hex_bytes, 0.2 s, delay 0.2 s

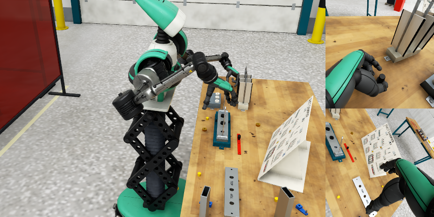R 217 630 1171, -2 100 0, 91 2 42, 96, tips 15 -12 123, 21 106 124, 4 106 125, -13 107 122, -28 104 102. L 469 968 2081, -27 70 -66, -93 -1 38, 19, tips 15 -23 124, 16 -71 125, 6 -43 74, -10 -40 66, -22 -39 60. Base. Camera 1012, 0 49 87, 100 0 0

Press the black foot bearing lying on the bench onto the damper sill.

8008008008008008000008008008008008008008008008008008008008008008007D97FF828800800800CCC800800800800800800800800800800800800800800800800800800
